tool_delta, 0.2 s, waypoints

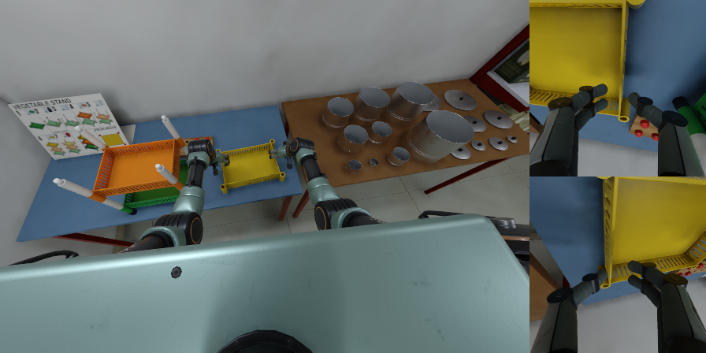R 60 766 516, -38 83 42, -90 -24 -36, 28, tips 0 -23 146, 12 22 146, -12 22 147. L -222 766 458, 7 95 30, -97 13 -19, 28, tips 0 23 146, 12 -22 147, -12 -22 147. Base. Camera 866, 0 89 45, 100 0 0

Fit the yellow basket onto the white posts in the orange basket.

R499499500500500500499t500500500i500501500m500500500 L499499500500500500499t500500500i500500500m500500500 B500500500
